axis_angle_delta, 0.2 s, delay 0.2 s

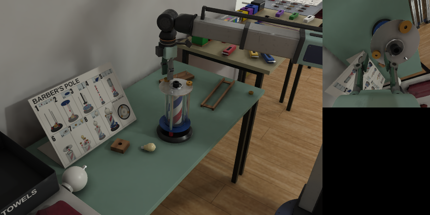R 276 -747 275, 0 0 -100, 48 88 0, 41. Base. Camera 1225 -81 893, -67 -49 -56, -59 80 0

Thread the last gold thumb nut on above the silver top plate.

position: -7.0 2.7 0.6; rotation: 0.00 0.00 1.00 9.5
base: 0.0 0.0 0.0
